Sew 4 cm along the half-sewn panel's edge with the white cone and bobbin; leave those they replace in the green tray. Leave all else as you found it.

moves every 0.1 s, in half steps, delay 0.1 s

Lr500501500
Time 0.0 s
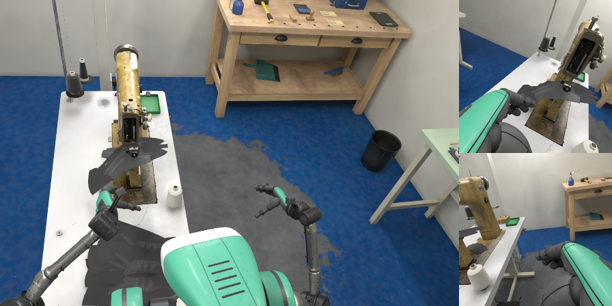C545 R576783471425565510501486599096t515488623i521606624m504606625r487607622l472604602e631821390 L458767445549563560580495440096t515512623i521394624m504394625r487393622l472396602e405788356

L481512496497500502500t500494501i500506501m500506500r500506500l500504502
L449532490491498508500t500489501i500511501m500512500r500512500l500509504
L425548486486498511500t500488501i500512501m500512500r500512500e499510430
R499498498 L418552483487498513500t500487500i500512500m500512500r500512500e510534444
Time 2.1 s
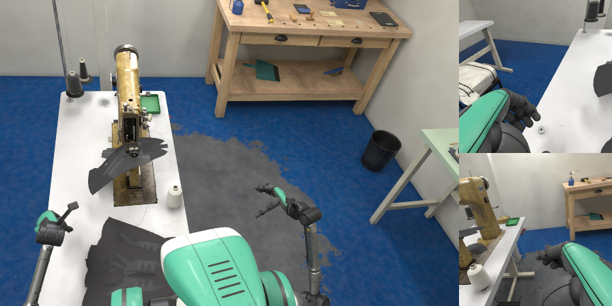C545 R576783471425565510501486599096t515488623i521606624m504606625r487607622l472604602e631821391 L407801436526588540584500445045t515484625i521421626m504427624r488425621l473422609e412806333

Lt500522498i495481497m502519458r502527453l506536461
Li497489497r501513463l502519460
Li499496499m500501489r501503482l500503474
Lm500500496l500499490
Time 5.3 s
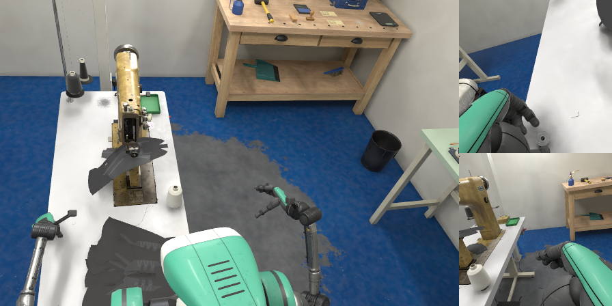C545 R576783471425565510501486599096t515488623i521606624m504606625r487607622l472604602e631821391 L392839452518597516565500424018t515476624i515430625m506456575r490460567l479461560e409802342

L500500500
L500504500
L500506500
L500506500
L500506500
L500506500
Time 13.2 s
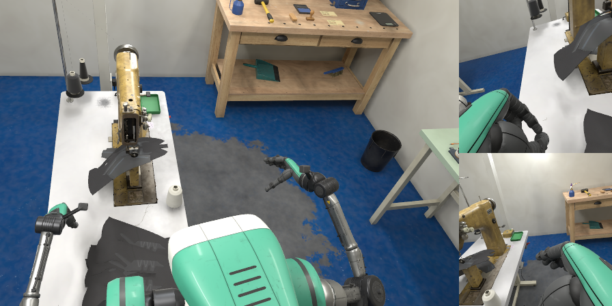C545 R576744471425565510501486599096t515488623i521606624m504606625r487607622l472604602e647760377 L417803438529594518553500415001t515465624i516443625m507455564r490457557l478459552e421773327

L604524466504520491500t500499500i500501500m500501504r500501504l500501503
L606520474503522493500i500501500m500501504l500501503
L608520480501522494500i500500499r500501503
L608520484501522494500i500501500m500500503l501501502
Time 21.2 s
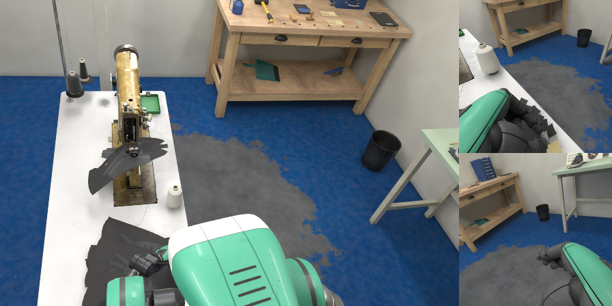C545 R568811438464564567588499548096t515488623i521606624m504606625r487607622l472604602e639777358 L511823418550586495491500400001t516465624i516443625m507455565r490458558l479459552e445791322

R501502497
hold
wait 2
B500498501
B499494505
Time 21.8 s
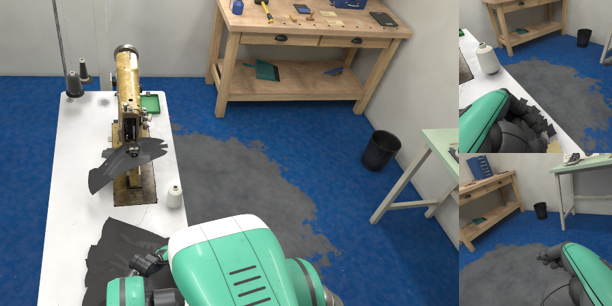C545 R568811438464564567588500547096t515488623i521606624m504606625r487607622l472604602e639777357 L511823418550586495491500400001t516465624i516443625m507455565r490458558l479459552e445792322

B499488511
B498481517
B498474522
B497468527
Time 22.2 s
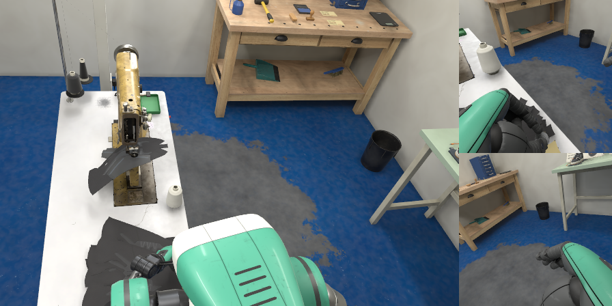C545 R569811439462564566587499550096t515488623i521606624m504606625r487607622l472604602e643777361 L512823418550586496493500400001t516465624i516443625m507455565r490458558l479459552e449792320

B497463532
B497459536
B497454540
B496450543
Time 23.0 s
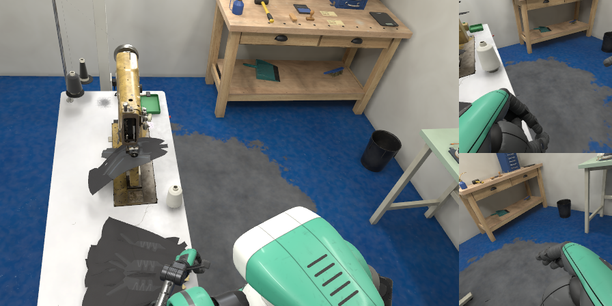C545 R582811452449564557574500567096t515488623i521606624m504606625r487607622l472604602e670777391 L531823419550586507515500401001t516465624i516443625m507455565r490458558l479459552e490792310

B497442551
B496442550
B496443549
B496445547
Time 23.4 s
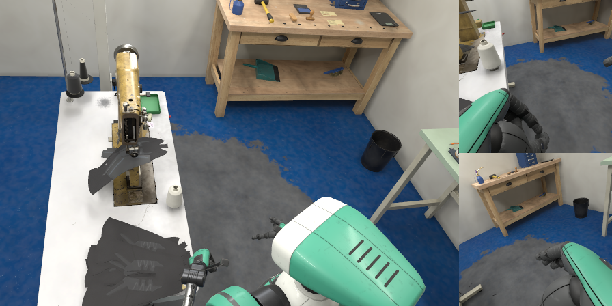C545 R588811462441564549564500577096t515488623i521606624m504606625r487607622l472604602e684777414 L542823422548586514529500404001t516465624i516443625m507455565r490458558l479459552e517792308

B497449544
L497500499 B496452541
B497456538
B497461534
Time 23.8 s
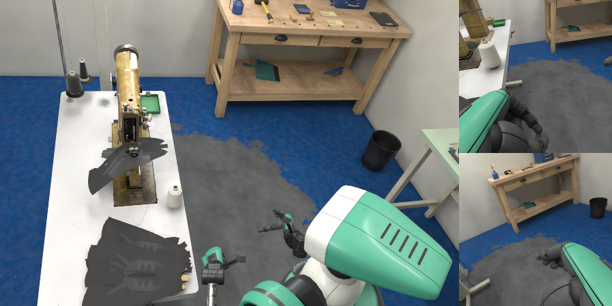C545 R593811471435564541553500585096t515488623i521606624m504606625r487607622l472604602e694777436 L553823426546587520541500409001t516465624i516443625m507455565r490458558l479459552e542792310

B497467529
B497472524
B498478519
B499485513
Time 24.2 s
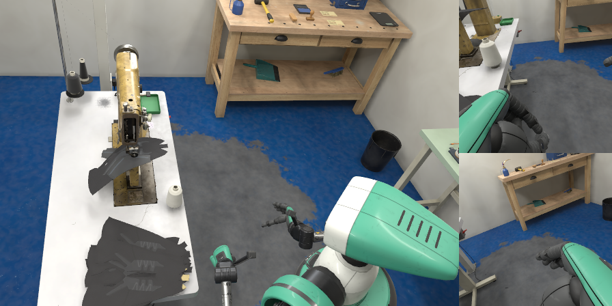C545 R595811478432564535546500589096t515488623i521606624m504606625r487607622l472604602e699777452 L559823429544587524548499413001t516465624i516443625m507455565r490458558l479459552e558792313

B499491508
B500496504
B502495503
B504490506
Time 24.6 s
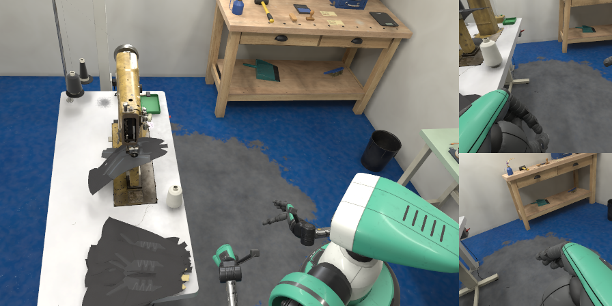C545 R596811480431564533543500590096t515488623i521606624m504606625r487607622l472604602e700777457 L561823431543587525551499414001t516465624i516443625m507455565r490458558l479459552e564792314

B506483511
B508478515
B511472519
B513466523
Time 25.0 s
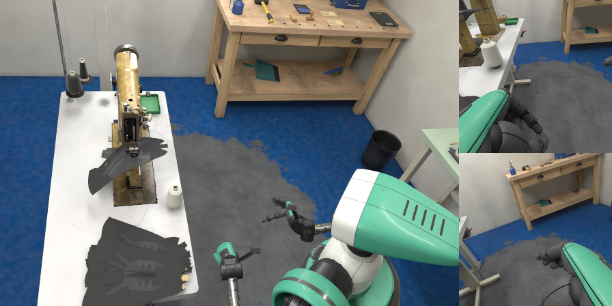C545 R595811485430564532541500591096t515488623i521606624m504606625r487607622l472604602e700777465 L561823434543586527553500415001t516465624i516443625m507455565r490458558l479459552e568792318

B515461527
B517456531
B520451534
B522447537
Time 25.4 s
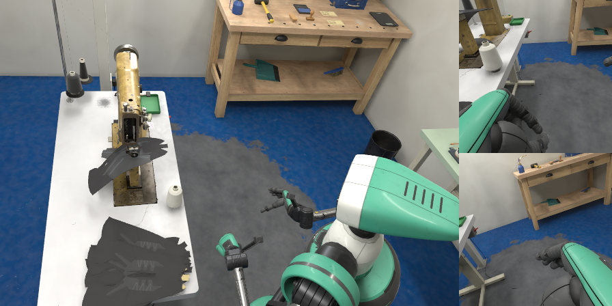C545 R593811498428564526534500594096t515488623i521606624m504606625r487607622l472604602e699777485 L563823445541586530559500420001t516465624i516443625m507455565r490458558l479459552e578792329

B523443540
B524439542
B526436544
B527433546
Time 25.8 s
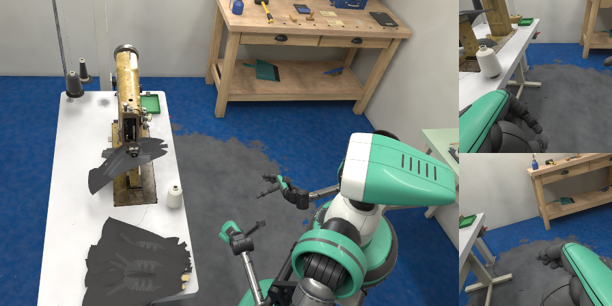C545 R588811517426564518524500597096t515488623i521606624m504606625r487607622l472604602e695777516 L564823461537586534568500427001t516465624i516443625m507455565r490458558l479459552e591792347

B528431548
B529429549
B530428550
B530427550
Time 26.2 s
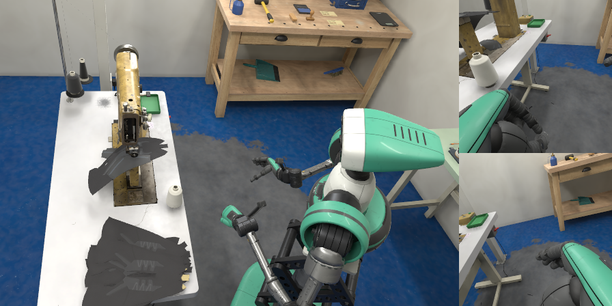C545 R579811539424564508510500599096t515488623i521606624m504606625r487607622l472604602e685777552 L563823480532586539577500436001t516465624i516443625m507455565r490458558l479459552e605792371

B530428551
B530428551
B530428550
B529429548
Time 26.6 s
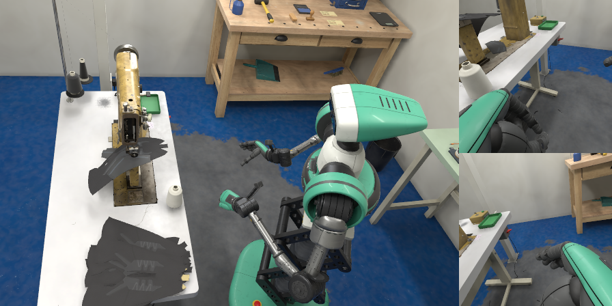C545 R566811561424564497496500600096t515488623i521606624m504606625r487607622l472604602e669777589 L559823500526586543585500448001t516465624i516443625m507455565r490458558l479459552e616792399

B528432547
B527434546
B526436545
B524439542
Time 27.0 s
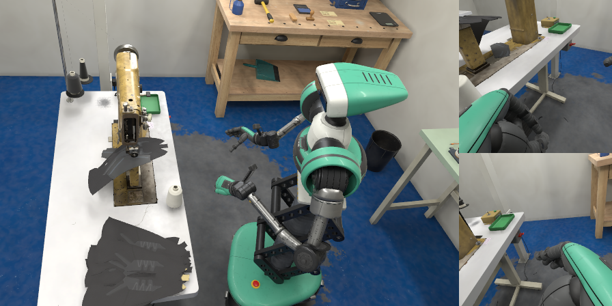C545 R551811580425564487482500598096t515488623i521606624m504606625r487607622l472604602e650777622 L552823519520587546592500460001t516465624i516443625m507455565r490458558l479459552e623792426

B523443539
B521447536
B519452534
B517457531
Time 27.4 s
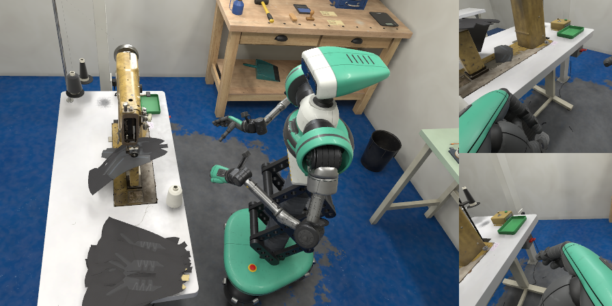C545 R537811594427564478471500596096t515488623i521606624m504606625r487607622l472604602e630777647 L544823534515587548596499471001t516465624i516443625m507455565r490458558l479459552e625792449

B516461527
B513466523
B510472519
B508478515
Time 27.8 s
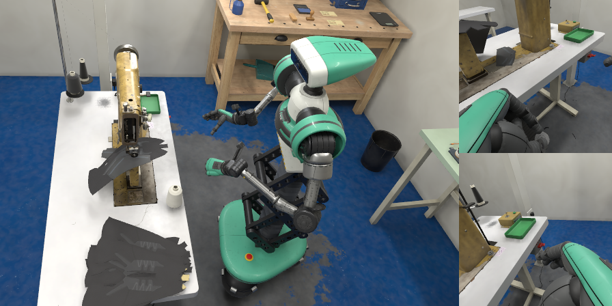C545 R526812602429564472464500593096t515488623i521606624m504606625r487607622l472604602e615777663 L538823543511587549598499478001t516465624i516443625m507455565r490458558l479459552e626792465

B506484511
B504490507
hold
B507495501
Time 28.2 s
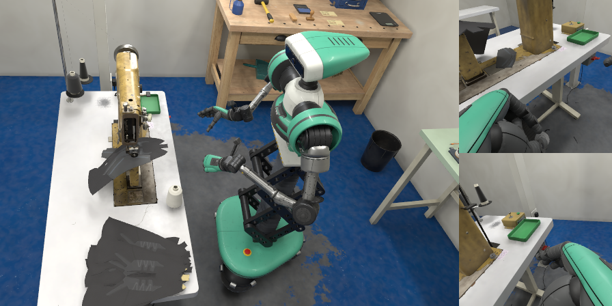C545 R521812606430564470461500592096t515488623i521606624m504606625r487607622l472604602e608777669 L535823547510587549598499482001t516465624i516443625m507455565r490458558l479459552e626792472

B516488502
B526480504
B534474506
B540470507
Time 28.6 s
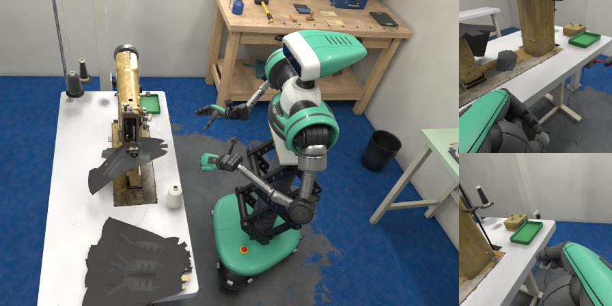C545 R516811608429564470460499592096t515488623i521606624m504606625r487607622l472604602e601777673 L530823549509586550598500483001t516465624i516443625m507455565r490458558l479459552e620791476

B542469507
B539471506
B534474506
B527479505
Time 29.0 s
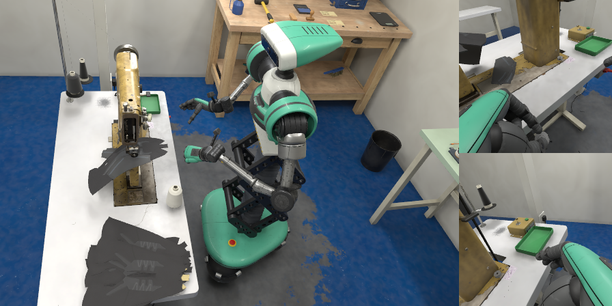C545 R496812617431565468458500591096t515488623i521606624m504606625r487607622l472604602e581777683 L512824558508587549599499484001t516465624i516443625m507455565r490458558l479459552e604792486

B517487503
hold
hold
hold
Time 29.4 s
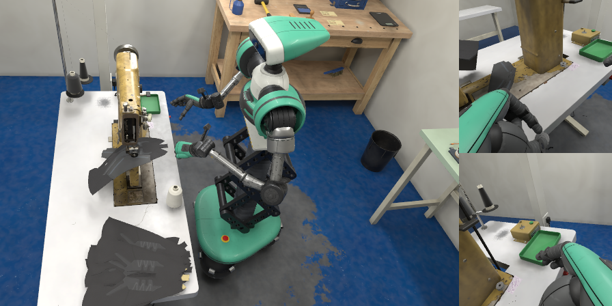C545 R487812621431565467457500590096t515488623i521606624m504606625r487607622l472604602e571777687 L503824562508587549599499485001t516465624i516443625m507455565r490458558l479459552e596792491

hold
hold
L474514523497486499500
L455526545493472500500
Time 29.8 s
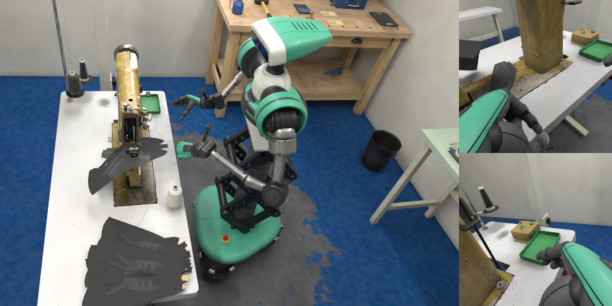C545 R488811621431564468457500591096t515488623i521606624m504606625r487607622l472604602e572777687 L504823562508586550599500485001t516465624i516443625m507455565r490458558l479459552e596792491

L445530558491464501500t501494498i500505498
L443528557491464501500
L442524551492468498500i500504499m500500501r500500501e456518577
L442522539492470495500l500500501e438508544
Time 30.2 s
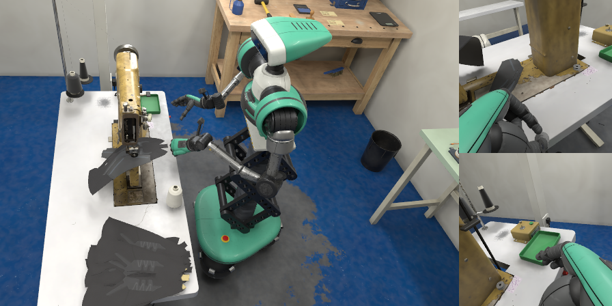C545 R488811621431564468458500591096t515488623i521606624m504606625r487607622l472604602e572777687 L494829572498589546600499506001t515465624i516444625m507455565r490458558l479459552e592799509

L440518526496474493500e426500518
L443514519497478492500m500500501e423494508
L449512516499482494500e429490504
L457516510497486495500e442488501
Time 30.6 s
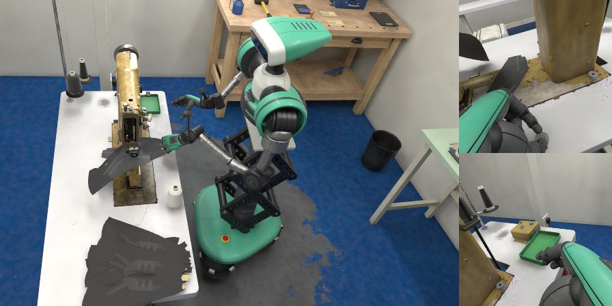C545 R488811620431564468457500591096t515488623i521606624m504606625r487607622l472604602e572777687 L482833578494590542597495524001t515465624i516443625m507456566r490458559l478459553e579799515

L470520505e460490497
L483520499e476494492
L493514497e490498492
hold
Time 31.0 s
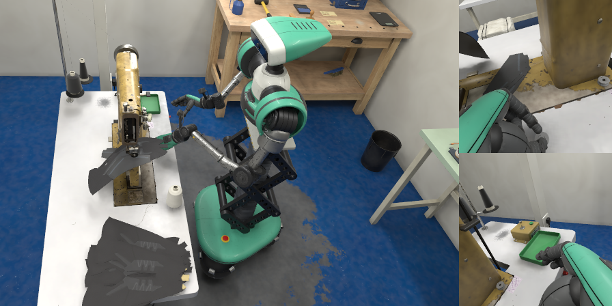C545 R488811621431564468457500591096t515488623i521606624m504606625r487607622l472604602e572777687 L475837580494591540595493530001t515465624i516443625m507456566r490458559l478459553e569797515

Lt501495499r500500501l500500501
hold
hold
L502502499
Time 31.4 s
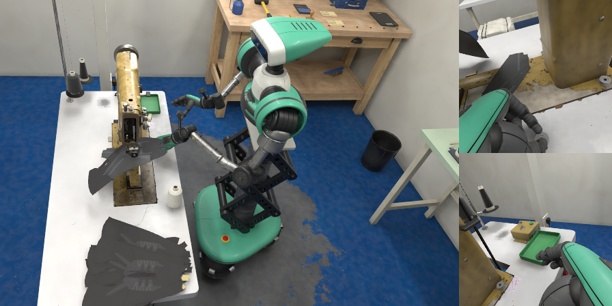C545 R488811621431564468457500591096t515488623i521606624m504606625r487607622l472604602e572777687 L475838580494591541595493530001t515465624i516443625m507456566r490458559l478459554e569797515

L502504499e494496490
L500506500e488492484
Le488492484
L500504500502500499500
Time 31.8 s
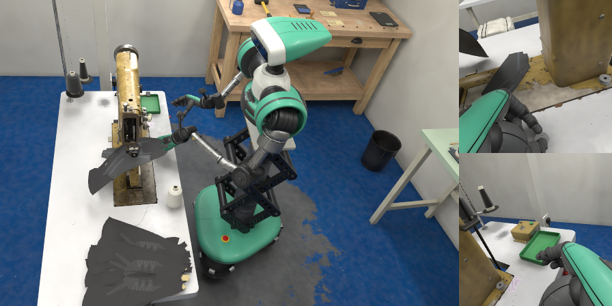C545 R488811621431564468457500591096t515488623i521606624m504606625r487607622l472604602e572777687 L475839580494591540595493530001t515465625i516443625m507456566r490458560l478459554e568796513

L500504500
L500504500
L500498500
hold
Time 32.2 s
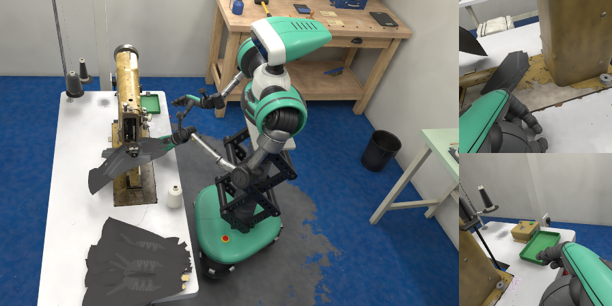C545 R488811621431564468457500591096t515488623i521606624m504606625r487607622l472604602e572777687 L475839580494591541595493530001t516465625i516443625m507456566r490458560l478459554e567796512

hold
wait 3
Lt500496499i500503499
Lt500499500i500501500
Lt500501500i500499500
